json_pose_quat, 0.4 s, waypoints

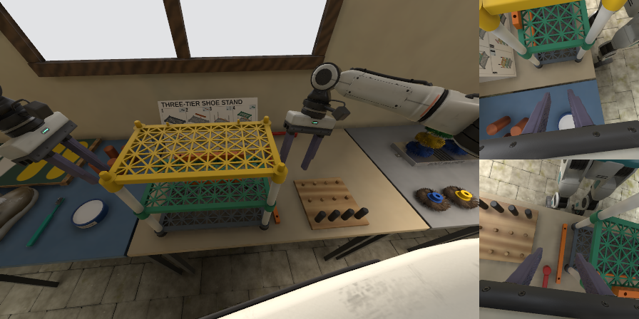R 434 -279 190, -24 22 -95, 16 97 19, 74. L 529 303 219, -5 -26 -97, -98 20 0, 38. Base. Head -15 47. Camera 147 -20 585, 66 -18 -73, -26 -97 0
{"right": {"position": [0.434, -0.279, 0.190], "rotation": [0.127, -0.067, -0.984, -0.104], "gripper": 0.074}, "left": {"position": [0.529, 0.303, 0.219], "rotation": [0.103, 0.628, -0.767, 0.083], "gripper": 0.038}, "base": [0.000, 0.000, 0.000], "head": [-0.260, 0.820]}

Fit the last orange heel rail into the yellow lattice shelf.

{"right": {"position": [0.444, -0.251, 0.037], "rotation": [0.123, -0.059, -0.985, -0.103]}}
